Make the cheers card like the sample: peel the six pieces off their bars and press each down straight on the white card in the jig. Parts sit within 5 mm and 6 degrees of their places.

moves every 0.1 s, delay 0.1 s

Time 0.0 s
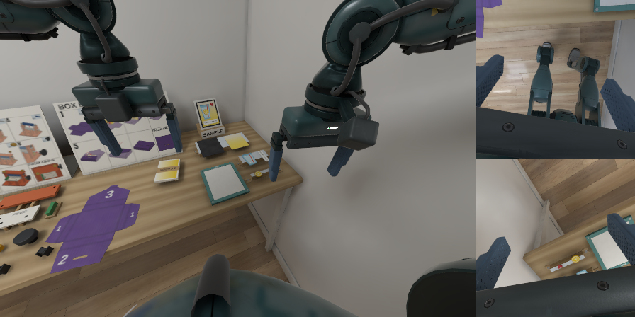C540 R532557308500600501401500489110e594481271 L455551317501600499599499511110e394498273

hold
B501502503
B502508511
B504515523
B506523533
B508528541
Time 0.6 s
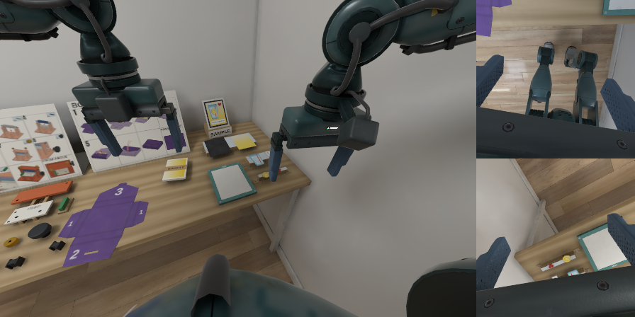C540 R532558308500600501401500489110e596481270 L455551317500600499599500511110e396498274

B509532546
B509533548
B509533547
B508530543
B507525537
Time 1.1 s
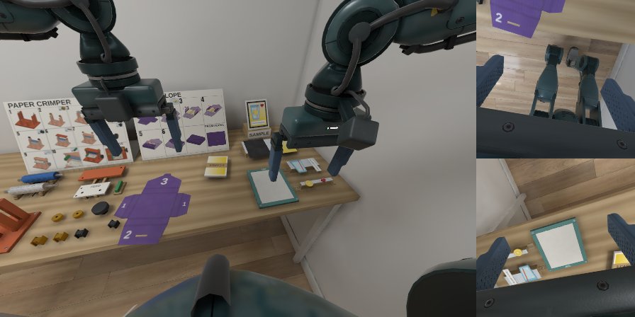C540 R532557308501600501401501489110e594481271 L455551317501600499599499511110e394498273

B505519528
B503512518
hold
hold
hold
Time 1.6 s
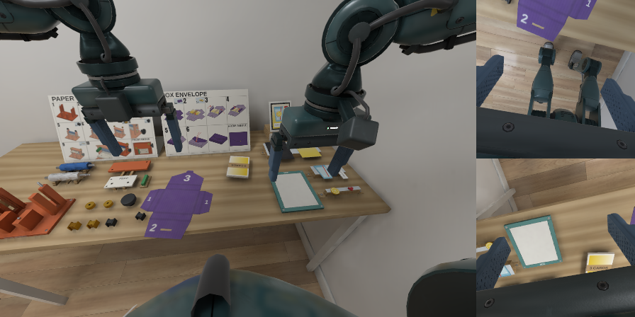C540 R532557308501600501401501489110e595481272 L455551317501600499599499511110e394498273

hold
hold
hold
hold
R507504505503503502460e512508500
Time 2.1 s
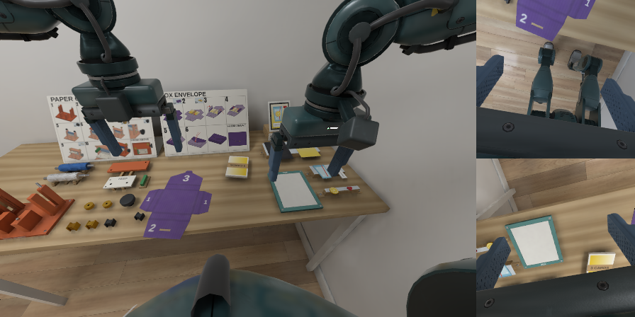C540 R532557308500600501401500489110e594481271 L455551317501600499599499511110e394498273

R516509511506508505460
R528516519510514509460
R537521527514518513460
R542524531516521515460
R542524532517522516460
